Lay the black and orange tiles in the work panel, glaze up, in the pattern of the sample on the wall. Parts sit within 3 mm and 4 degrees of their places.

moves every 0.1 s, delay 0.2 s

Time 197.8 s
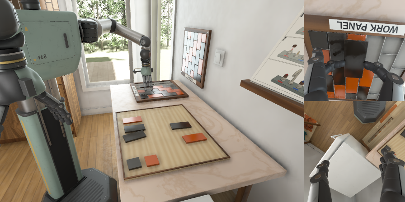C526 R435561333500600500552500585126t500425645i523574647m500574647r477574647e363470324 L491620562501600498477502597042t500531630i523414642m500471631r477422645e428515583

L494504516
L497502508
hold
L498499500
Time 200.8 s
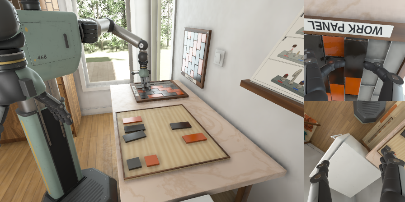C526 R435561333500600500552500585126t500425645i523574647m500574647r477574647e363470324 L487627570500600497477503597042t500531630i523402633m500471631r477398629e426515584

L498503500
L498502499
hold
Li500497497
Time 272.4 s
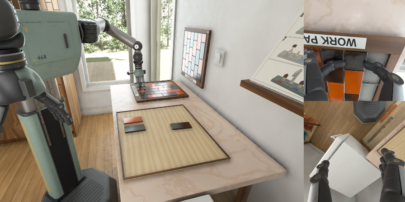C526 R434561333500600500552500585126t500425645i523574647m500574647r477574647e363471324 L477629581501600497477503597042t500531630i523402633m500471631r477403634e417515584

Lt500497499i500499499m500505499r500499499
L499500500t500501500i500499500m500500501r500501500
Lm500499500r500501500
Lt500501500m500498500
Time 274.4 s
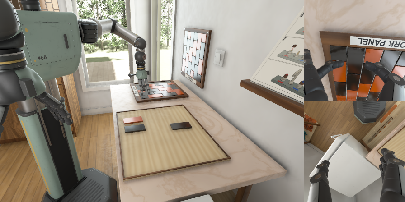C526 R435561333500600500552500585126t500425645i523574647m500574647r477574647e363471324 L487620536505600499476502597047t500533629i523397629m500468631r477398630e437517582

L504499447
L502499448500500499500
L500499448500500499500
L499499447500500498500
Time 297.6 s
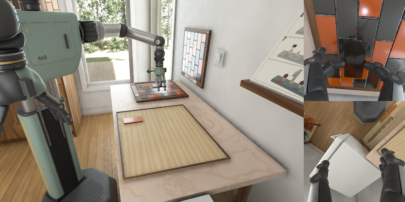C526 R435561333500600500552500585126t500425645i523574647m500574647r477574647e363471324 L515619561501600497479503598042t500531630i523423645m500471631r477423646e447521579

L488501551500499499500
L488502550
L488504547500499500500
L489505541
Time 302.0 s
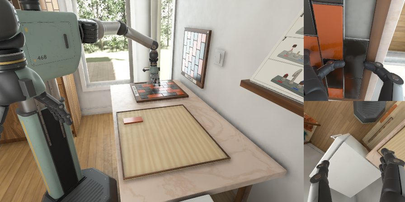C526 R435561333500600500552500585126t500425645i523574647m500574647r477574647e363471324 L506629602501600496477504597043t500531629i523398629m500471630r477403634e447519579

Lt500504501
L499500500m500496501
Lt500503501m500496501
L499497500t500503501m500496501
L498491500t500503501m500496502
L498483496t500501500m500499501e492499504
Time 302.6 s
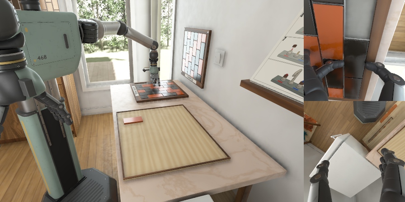C526 R435561333500600500552500585126t500425645i523574647m500574647r477574647e363471324 L507629602501600496477504597049t500535630i523398629m500468631r477403634e447519579

L499478489t500499500m500502500r500497497
L499479476t500498499m500503499r500495496
L499487462t500498499i500499500r500496496
L501493451t500498499
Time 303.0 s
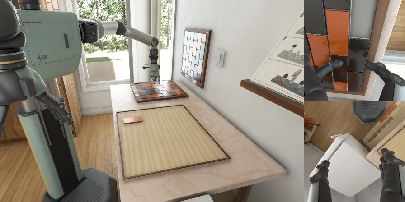C526 R435561333500600500552500585126t500425645i523574647m500574647r477574647e363471324 L506621597501600497477504597050t500535630i523398629m500467631r477403634e442518580

L501497448r500496496
L499499446501500500500r500497498e501505499
L498499445r500498498e504506500
L497499445r500496496
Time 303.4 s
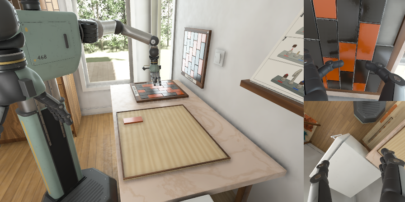C526 R435561333500600500552500585126t500425645i523574647m500574647r477574647e363470324 L507620575500600498477502597047t500533629i523397629m500468631r477403634e440519581

L496499446r500496496
L495499444
L494499444500500501500
L493499446
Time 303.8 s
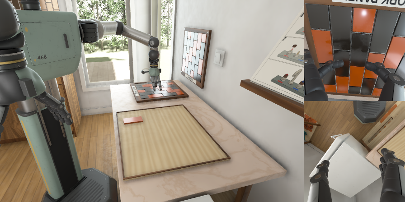C526 R435561333500600500552500585126t500425645i523574647m500574647r477574647e363470324 L506620551501600498477502597047t500533629i523397629m500468631r477399630e445519580

L491499446
L489499447
L487499445500500500500
L486499446
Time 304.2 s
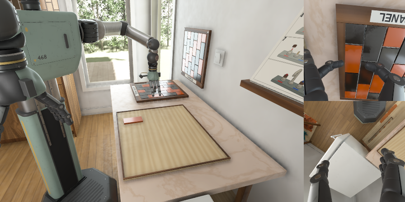C526 R435561333500600500552500585126t500425645i523574647m500574647r477574647e363470324 L503620528500600498477501597047t500533629i523397629m500468631r477398629e455520575

L485499446
L484499448500500500500
L483499449
L481500448e540504465
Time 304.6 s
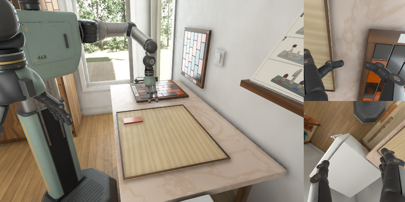C526 R435561333500600500552500585126t500425645i523574647m500574647r477574647e363470324 L497620505500600499476501597047t500533629i523397629m500468631r477398629e470522566

L479502449e539503461
L479504448500500500500e540504454
L477508449
L477510450
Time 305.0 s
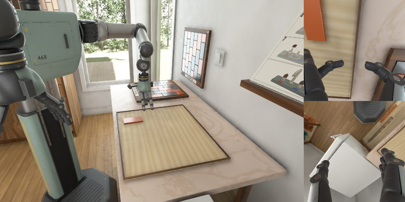C526 R435561333500600500552500585126t500425645i523574647m500574647r477574647e363471324 L489621482500600500477500597047t500533629i523397629m500468631r477398629e486524550

L478510453e529504443
L481509460500500500500e523501447
L485506470e515502460
L488504479e509502472
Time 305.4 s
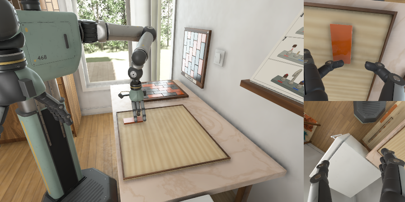C526 R435561333500600500552500585126t500425645i523574647m500574647r477574647e363470324 L480626462500600500477500597047t500533629i523397629m500468631r477398629e499527526

L494501489e505498484
L498499497
L499499500
hold
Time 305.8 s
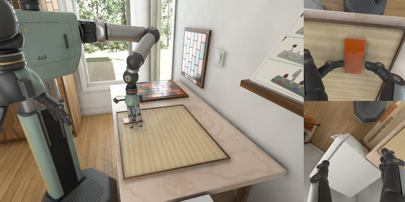C526 R434561333500600500552500585126t500425645i523574647m500574647r477574647e362471324 L477627456500600500477500597047t500533629i523397629m500468631r477398629e502527517

hold
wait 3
L500499502
hold
hold
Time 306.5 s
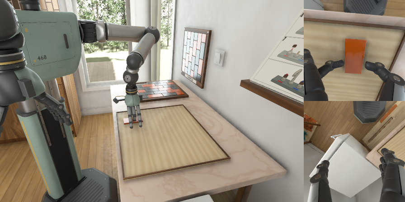C526 R434561333500600500552500585126t500425645i523574647m500574647r477574647e362471324 L477627456500600500477500597047t500533629i523397629m500468631r477398629e501527518

hold
L499504501t500502502m500497503
L499509501
L499509500t500502502
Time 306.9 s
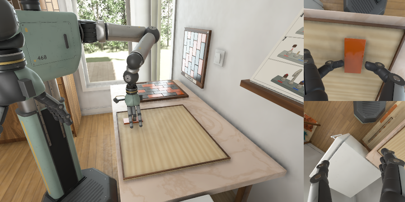C526 R434561333500600500552500585126t500425645i523574647m500574647r477574647e362471324 L477627456500600500477500597047t500533629i523397629m500468631r477398629e501527518

L499506500
L499504501
L499502501
Lt500500501
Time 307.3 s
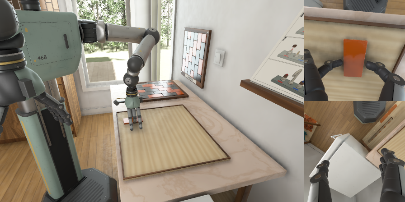C526 R435561333500600500552500585126t500425645i523574647m500574647r477574647e362471324 L477631456500600500477500597052t500535631i523397629m500465634r477398629e501529517

L499500500
Lt500501501
hold
Lt500499498m500502498
Lt500495497m500506497
Lt500491497m500509497
Lt500500501m500501500
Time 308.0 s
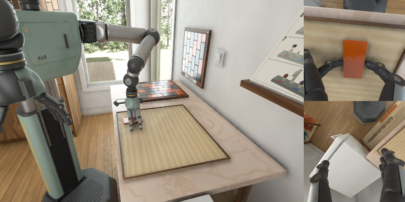C526 R434561333500600500552500585126t500425645i523574647m500574647r477574647e362471324 L477631456500600500477500597051t500535631i523397629m500466633r477398629e501529517

Lt500499500i500501501m500504499r500502502
Li500503503r500503503
Li500504503r500504504
Lt500496497i500504503m500505497r500506505
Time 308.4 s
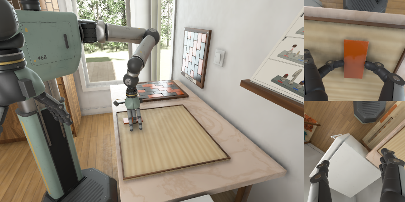C526 R434561333500600500552500585126t500425645i523574647m500574647r477574647e362471324 L477631456500600500477500597045t500533630i523398630m500470632r477399630e501529517

Lr500504503
Lt500496498i500505504r500502501
L499498501t500495499m500506499r500502501
L499493501r500502502
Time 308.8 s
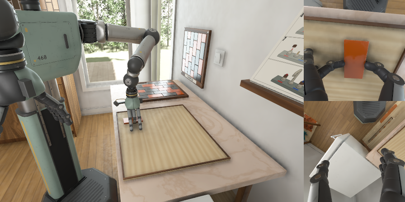C526 R434561333500600500552500585126t500425645i523574647m500574647r477574647e362471324 L477631456500600500477500597043t500532629i523402633m500471630r477404635e501529517

L500486501
L501477503t500495499i500502501m500508498r500503502e500483502
L502472507t500494498i500502501m500509497r500501500e499473504
L508474519i500503502m500510497e495475521
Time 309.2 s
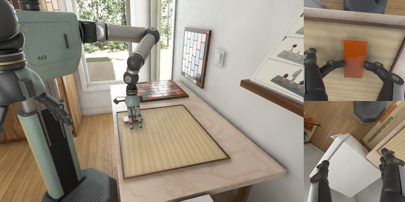C526 R435561333500600500552500585126t500425645i523574647m500574647r477574647e362470324 L477626456500600500477500597042t500531629i523406636m500471631r477406636e501526518

L514481532t500493497i500504502m500511496r500503502
L519490543i500504503m500512496r500506504
L521496549t500492497i500504503m500513495
L522499551t500491497i500504502r500506503
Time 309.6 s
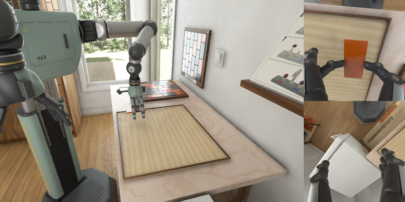C526 R434561333500600500552500585126t500425645i523574647m500574647r477574647e362471324 L483618468500600500477500597042t500531629i523411639m500471631r477409638e496519534

L521499551500499499500i500504502m500514495r500505503
L519499552t500490496m500515494r500504502
L516499552i500504502m500516493r500504502
L515499554
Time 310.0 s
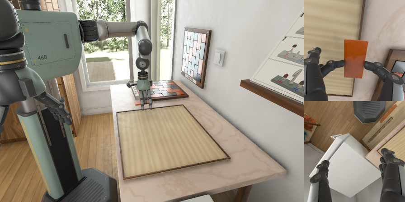C526 R435561333500600500552500585126t500425645i523574647m500574647r477574647e362471324 L492618490500600499476501597042t500531630i523415641m500471631r477415642e480520557

L512499553t500489496i500505503m500518493r500504502
L510499554
L507499555i500504502r500504502
L503499554500500500500
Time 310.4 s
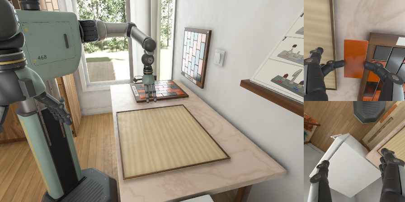C526 R435561333500600500552500585126t500425645i523574647m500574647r477574647e363471324 L498618514500600499476501597042t500531630i523419644m500471631r477419643e462523572

L500499554e463495517
Re502500500 L496499553500500499500e466485513
L493499554e467481511
L491499554e467488510
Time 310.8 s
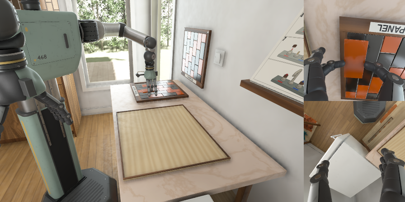C526 R435561333500600500552500585126t500425645i523574647m500574647r477574647e363470324 L499618537500600498476502597042t500531630i523422645m500471631r477422645e445520580

L489498553
L486499552500500500500
L483499552
L482500552
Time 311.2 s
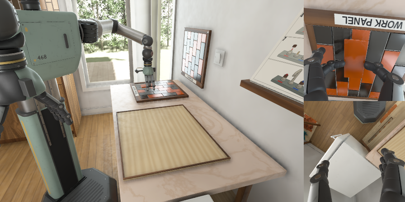C526 R435561333500600500552500585126t500425645i523574647m500574647r477574647e363471324 L494618561501600498476502597042t500531630i523422645m500471631r477422645e431516583

L480502552500500499500e475495502
L481503548e480499501
L481504546e486499500
L483505537500500500500
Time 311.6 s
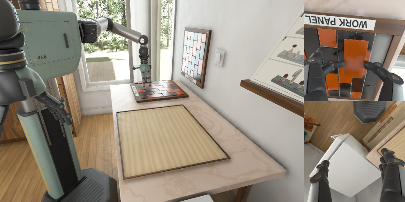C526 R435561333500600500552500585126t500425645i523574647m500574647r477574647e363470324 L487619583501600497476503597042t500531630i523422645m500471631r477422645e421513584

L487505527
L492504516
L496502508
L498500502
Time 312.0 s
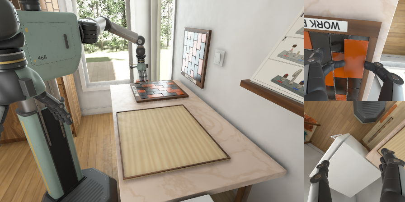C526 R435561333500600500552500585126t500425645i523574647m500574647r477574647e363471324 L481621596501600497476503597042t500531630i523422645m500471631r477422645e418513584

hold
hold
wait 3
L499499498
hold
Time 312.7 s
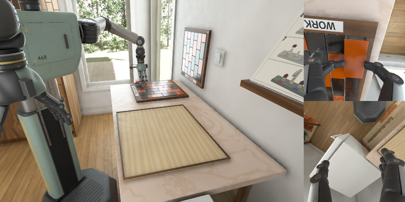C526 R435561333500600500552500585126t500425645i523574647m500574647r477574647e363471324 L481622596501600497476503597042t500531630i523422645m500471631r477422645e418513584

hold
L498498500
hold
Li500494497r500493497
Li500490495r500490495
hold
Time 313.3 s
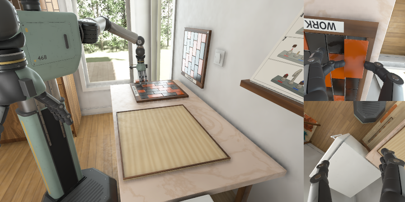C526 R435561333500600500552500585126t500425645i523574647m500574647r477574647e363471324 L481621596501600497476503597042t500531630i523422645m500471631r477422645e418513584

Li500491494r500491494
Li500491494r500491494
Li500491494r500491494
Li500491494r500491494
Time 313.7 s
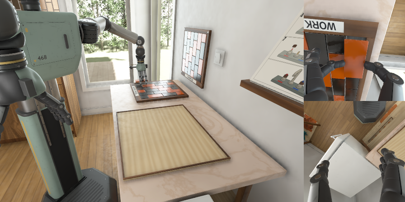C526 R435561333500600500552500585126t500425645i523574647m500574647r477574647e363471324 L481621596501600497476503597042t500531630i523411639m500471631r477411639e418513584

Li500492493r500492493
hold
hold
L498506499499500501500
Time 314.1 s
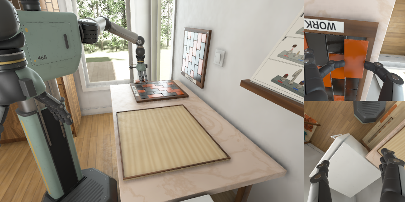C526 R435561333500600500552500585126t500425645i523574647m500574647r477574647e363471324 L481621596501600497476503597042t500531630i523401632m500471631r477400631e418513584

L498512499
L498513499
L498511500500501500500
L498508500
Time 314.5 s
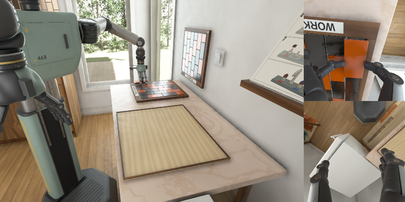C526 R435561333500600500552500585126t500425645i523574647m500574647r477574647e363471324 L481625596500600497476503597042t500531630i523399629m500471631r477402633e420514584

L499506499
L499504499500500500500
hold
L499501500
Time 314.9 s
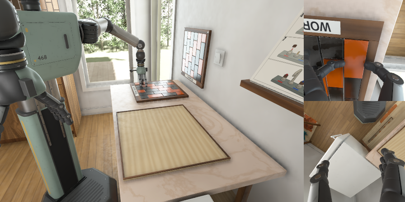C526 R435561333500600500552500585126t500425645i523574647m500574647r477574647e363471324 L481629596500600496477503597042t500531630i523399629m500471631r477402633e422515584

hold
hold
Lt500494498m500508498r500498499
Lt500500499m500501500r500499500
Lt500501500m500499500
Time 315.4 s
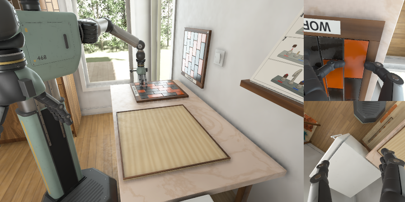C526 R435561333500600500552500585126t500425645i523574647m500574647r477574647e363471324 L481629596500600496477504597042t500531630i523399629m500471631r477402633e422515584

hold
L499500500t500502500m500498500
hold
Lt500504501m500496501
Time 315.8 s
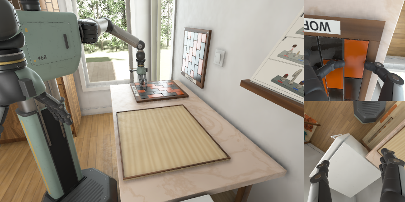C526 R435561333500600500552500585126t500425645i523574647m500574647r477574647e363471324 L481629596500600496477504597045t500533629i523399629m500470630r477402633e422515584

Lm500496501
Lt500504501m500496501
Lm500496502
L498498500t500503501
L498493500t500503501m500496502
L498485500t500501500e494498500
L497476502t500499499m500500499r500498498
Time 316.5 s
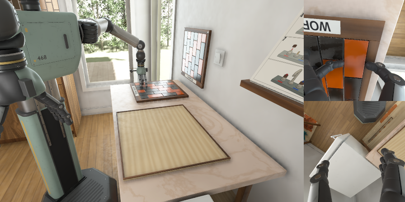C526 R435561333500600500552500585126t500425645i523574647m500574647r477574647e363471324 L480629596500600496477504597051t500536630i523399629m500467632r477402634e421515584

L495470509t500497499i500499500m500502499r500496497
L491467520m500503499
L487467531m500502499
L484469538r500497497
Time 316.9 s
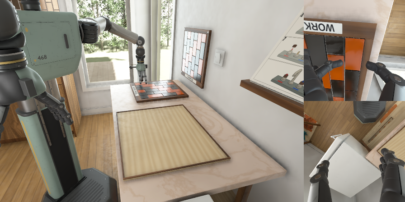C526 R435561333500600500552500585126t500425645i523574647m500574647r477574647e363471324 L479618598500600496477503597050t500535630i523397629m500467631r477402633e417510584

L483475541
L483482542t500499500e504493499
L483489541e508498500
L484495538e512502501
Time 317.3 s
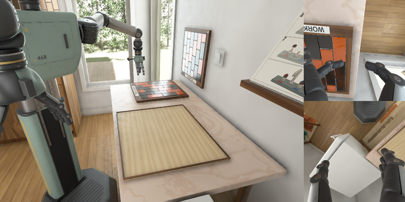C526 R435561333500600500552500585126t500425645i523574647m500574647r477574647e363471324 L473606615500600496477504597048t500534629i523397629m500468631r477398630e416505583

L486498533
L488499527
L492500517
L494499509
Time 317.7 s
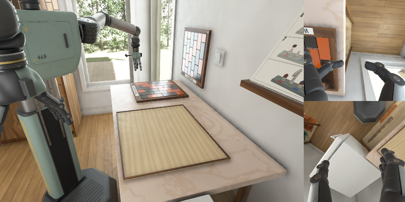C526 R435561333500600500552500585126t500425645i523574647m500574647r477574647e363470324 L467604631500600496477504597047t500533629i523397629m500468631r477398629e421505583

hold
L498499500
hold
hold
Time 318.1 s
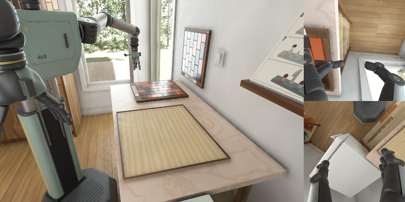C526 R435561333500600500552500585126t500425645i523574647m500574647r477574647e363470324 L465604634500600497477503597047t500533629i523397629m500468631r477398629e422506583

hold
hold
hold
hold
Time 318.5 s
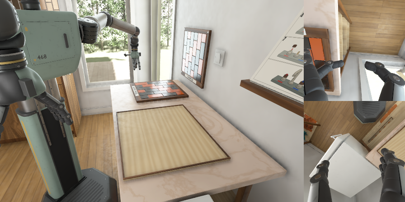C526 R435561333500600500552500585126t500425645i523574647m500574647r477574647e363470324 L465604635500600497477503597047t500533629i523397629m500468631r477398629e422506583

hold
hold
hold
hold
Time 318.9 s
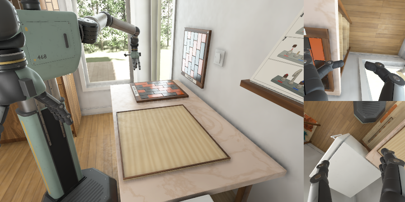C526 R435561333500600500552500585126t500425645i523574647m500574647r477574647e363470324 L465604635500600497477503597047t500533629i523397629m500468631r477398629e422506583

done
